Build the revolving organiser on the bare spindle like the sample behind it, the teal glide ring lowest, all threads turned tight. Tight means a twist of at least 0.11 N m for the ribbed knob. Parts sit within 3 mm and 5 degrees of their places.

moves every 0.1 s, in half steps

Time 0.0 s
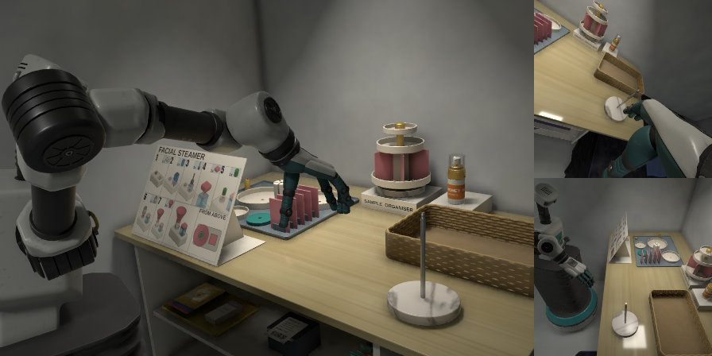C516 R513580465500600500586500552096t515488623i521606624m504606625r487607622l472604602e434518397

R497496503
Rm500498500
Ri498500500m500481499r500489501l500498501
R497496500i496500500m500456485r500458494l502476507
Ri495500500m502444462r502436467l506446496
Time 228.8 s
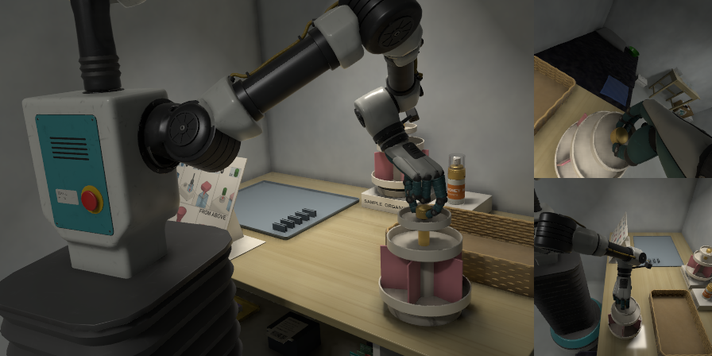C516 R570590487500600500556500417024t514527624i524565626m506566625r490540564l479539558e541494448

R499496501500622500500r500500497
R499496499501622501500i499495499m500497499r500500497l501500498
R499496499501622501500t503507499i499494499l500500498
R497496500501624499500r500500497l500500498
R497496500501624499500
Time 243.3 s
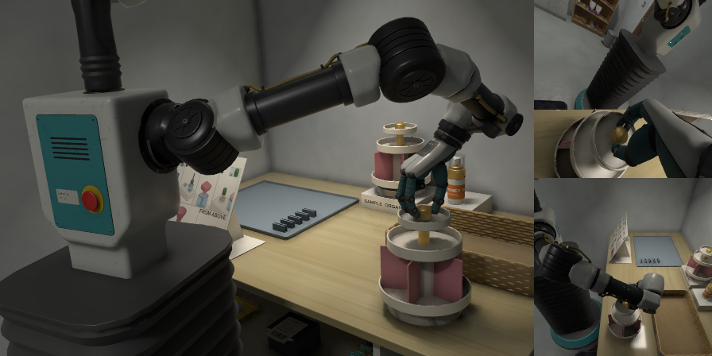C516 R571591487500600501403501475028t515525625i524568625m506568626r490541559l478541554e548512443

R496496501500392500500i500501500m500502500
R497498500500392500500r500500502l500499502
R497496497500392500500l501498503
R497496497499394499500
R496496498500394500500r500500502l501499502
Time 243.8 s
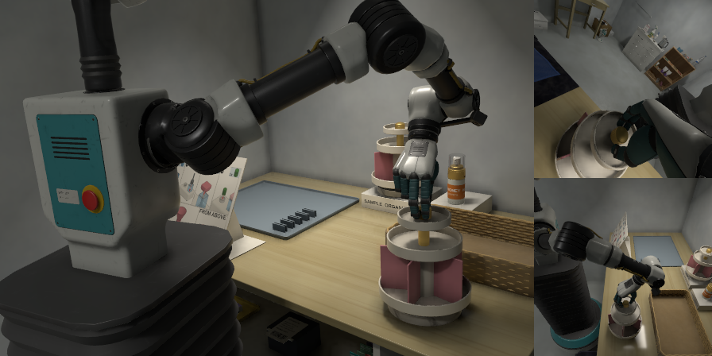C516 R571591487500600500459500409030t515524625i524569625m506570626r490541561l479539556e544502455

R497496500500392500500l500500502
R497496500500392500500r500500502l500500502
R497496500499392499500r500500502
R496496498499392499500l500500502
R497496500500394500500r500500502
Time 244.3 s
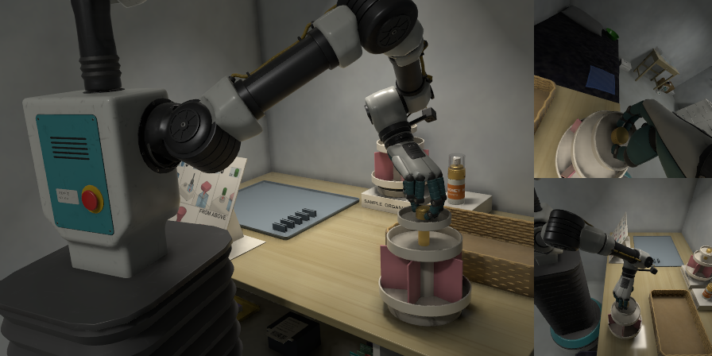C516 R571591487500600500548500412031t515524625i524569625m506570626r490541564l479539559e541494450

R497496500500400500500
R499496501499434499500r500499501
R497496500500470497500r500499501
hold
R497498503
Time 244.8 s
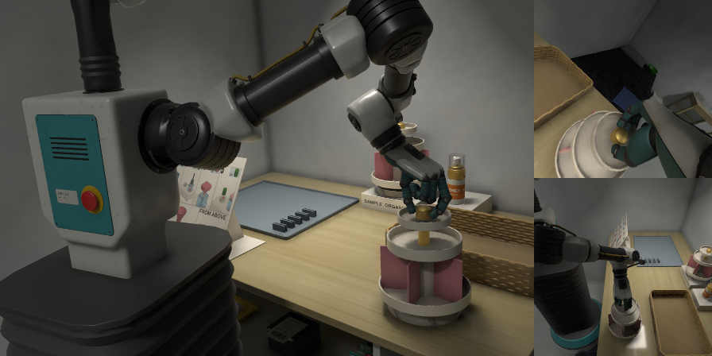C516 R570591487500600500583500445031t515524625i524569625m506570626r490540566l479539560e542498436

hold
hold
R499496499500504500500t500507499i500495500m500494499
R499496499500508500500
R497496500500512500500i500495500m500494500
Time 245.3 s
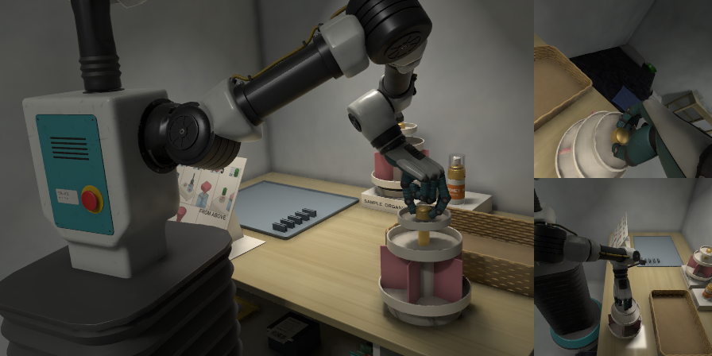C516 R571591487500600500582500442025t515526625i524566625m506566625r490540566l479539560e542498437

R497496500500524500500t500502500i499500500m500499500
R497496500500558500500t501507499i499498500m500498499r500500499l500500499
R497498500500596500500t501509498i499497499m500497498r500500497l501500497
R499498501500618500500t502510498i500495499m500496499
R499496501500622500500m500496499r500500497
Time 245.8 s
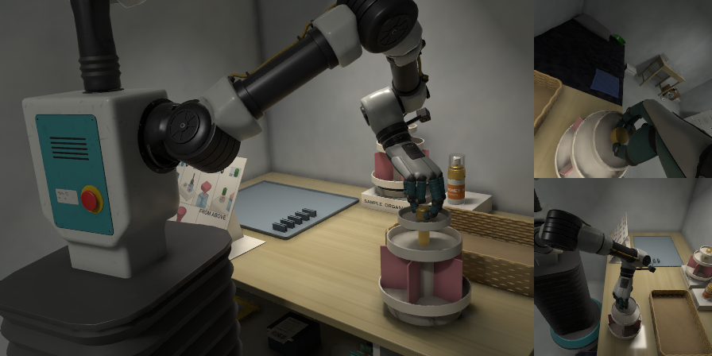C516 R570591487500600500538500407024t514527625i524566626m506566625r491540563l479539557e541495452

R500496500500624500500r500500497l501500497
R499496499500624500500
R497496500503624500500m499495498r500500497
R497496500503622500500l500501498
R499496499503624500500
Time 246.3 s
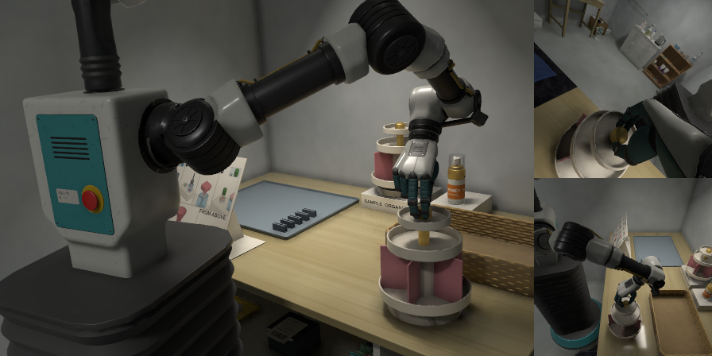C516 R571591487500600500440500420023t515528625i524566626m506566625r491540560l479539554e546504454

R499496499500624500500r499501498
R497496500500624500500
R496496498500616500500i499494498l500501499
R496496498501578501500t501507499i499495499m500496499r500502499
Rt501506499r500501500l500501500
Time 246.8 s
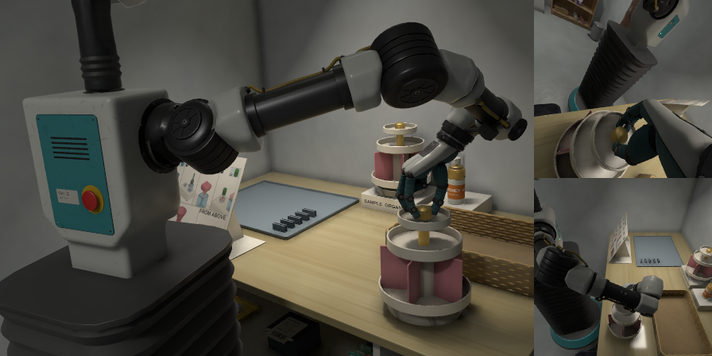C516 R571591487500600500400500502023t515528625i524565626m506566625r490541558l479541553e549515436

Ri499496499r500501501l500500501
R496496501499500499500
Rm500497499r500500501
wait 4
R496494498
hold
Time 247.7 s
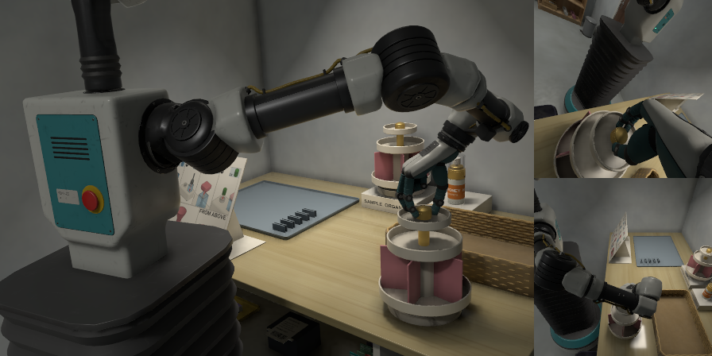C516 R571591487500600500400500505023t515527625i524565626m506565625r490542559l478541553e549515435

hold
R496496498500494500500t501505499i499497499m500498499
R496496498500482500500t500502500i500499500m500499500
R496494498500450500500t500499500i500501500m500501500
R497494500500418500500t500497500i500503500m500504500
